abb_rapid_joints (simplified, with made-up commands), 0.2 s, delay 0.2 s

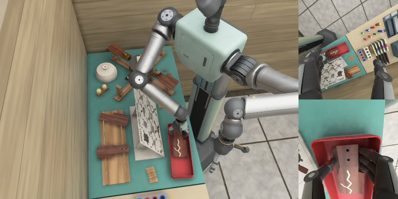R joints 64 -8 -124 92 -60 -28 52, 254 67 33, 0 1 -100, -75 66 0, 58, tips 0 -39 145, 23 37 147, 0 37 147, -23 37 147. L joints 161 60 -146 122 -84 30 -23, 407 383 499, 0 0 -100, 94 35 0, 126, tips 0 76 145, 23 -74 147, 0 -74 147, -23 -74 147. Torso joints 925. Base. Camera 915 502 1565, -38 -41 -83, -72 69 0
T_ROB_R: MoveAbsJ [63.6,-7.7,-124.4,92.5,-59.9,-27.9,52.1], v10, fine, tool0;
T_ROB_R: g_MoveTo 58.4;
T_ROB_R: Set_thumb [0.0,-39.4,145.1];
T_ROB_R: Set_index [23.0,36.6,146.8];
T_ROB_R: Set_middle [0.0,36.7,146.8];
T_ROB_R: Set_ring [-23.0,36.7,146.7];
T_ROB_L: MoveAbsJ [161.4,60.3,-146.4,122.0,-84.3,29.9,-22.8], v10, fine, tool0;
T_ROB_L: g_MoveTo 126.1;
T_ROB_L: Set_thumb [0.0,75.7,144.9];
T_ROB_L: Set_index [23.0,-74.0,146.6];
T_ROB_L: Set_middle [0.0,-74.0,146.6];
T_ROB_L: Set_ring [-23.0,-74.0,146.6];
Set_torso [925.5];
Set_base [0.0,0.0,0.0];

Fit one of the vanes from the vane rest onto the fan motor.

T_ROB_R: MoveAbsJ [66.0,-7.1,-121.8,96.9,-63.7,-27.5,55.7], v150, fine, tool0;
T_ROB_R: g_MoveTo 58.8;
T_ROB_R: Set_index [23.0,37.5,146.8];
T_ROB_R: Set_middle [0.0,37.1,146.7];
